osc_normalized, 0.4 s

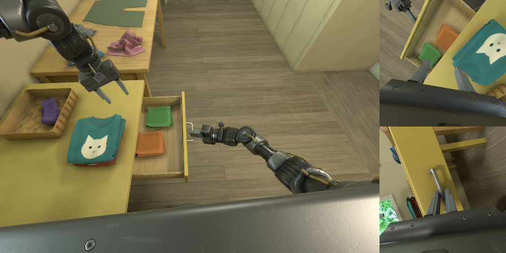R 548 -65 711, 41 81 -42, -17 -38 -91, 13. L 564 219 1012, 0 -21 -98, -34 92 -19, 61. Base. Head -6 57. Camera 118 -8 1455, 54 -5 -84, -10 -100 0

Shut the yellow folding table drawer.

[0.011, 0.222, 0.000, 0.000, 0.000, 0.000, 1.00, 0.000, 0.000, 0.000, 0.000, 0.000, 0.000, -0.11, 0.000, 0.000, 0.001, 0.000, 0.000]
